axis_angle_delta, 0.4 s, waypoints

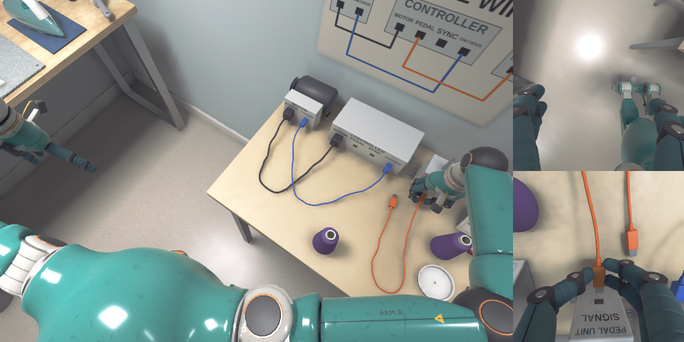R 478 -579 57, 5 3 -100, 34 94 4, 10, tips 0 -13 145, 12 14 147, -12 13 146. L 304 318 247, 0 0 -100, 0 -100 0, 126, tips 0 75 145, 12 -74 147, -12 -74 147. Base. Camera 127 -234 807, 40 15 -90, 24 -97 -6

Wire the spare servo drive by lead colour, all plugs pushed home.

right position: 1.0 -0.5 -0.1; rotation: -0.03 -0.41 -0.91 1.7; gripper: 0.0; thumb: 0.0 2.3 -1.2; index: 0.0 -2.0 -0.9; middle: 0.0 -1.9 -0.8
left position: 0.0 0.0 0.0
base: 0.0 0.0 0.0
